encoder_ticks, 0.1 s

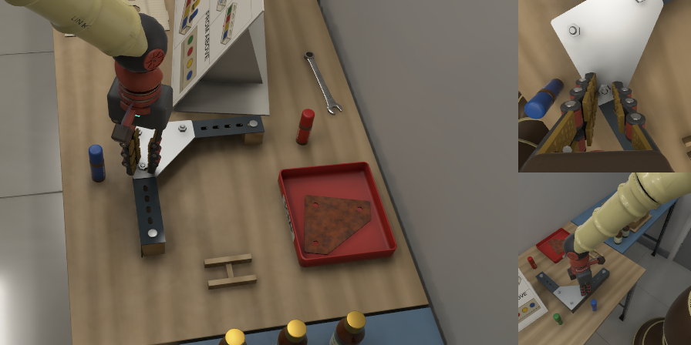R joints -51 18 35 88 0 38 -40, 390 444 66, 0 1 -100, 100 0 0, 20. Torso joints 199. Camera 634 -288 1079, -4 60 -80, 97 20 11
1470,2255,2445,3054,2054,2478,1598,20,199

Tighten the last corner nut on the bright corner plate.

1468,2254,2445,3053,2047,2479,1306,20,199
